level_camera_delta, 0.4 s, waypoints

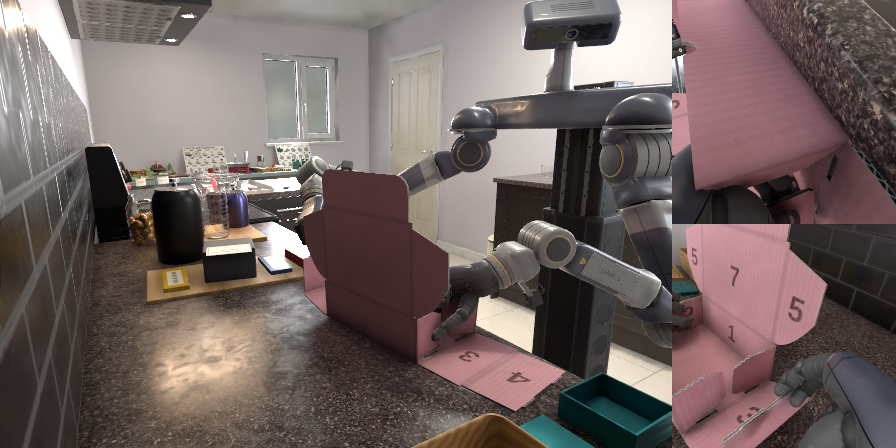R -13 258 905, 40 86 -32, -41 -15 -90, 67, tips 14 5 124, 27 87 126, 6 87 125, -10 40 66, -21 39 59. L 147 319 619, -56 53 -63, 71 -7 -70, 0, tips 13 -39 124, 24 -51 125, 5 -50 123, -10 -43 56, -22 -42 51. Base. Camera 350, 0 22 98, 100 2 0

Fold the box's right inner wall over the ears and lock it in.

R513487469484472512501t500500500i496502499m501502500r500500501l500500500 L498512501499501500500t507464481i494518490m499515491r500501500l501501500 B500500500
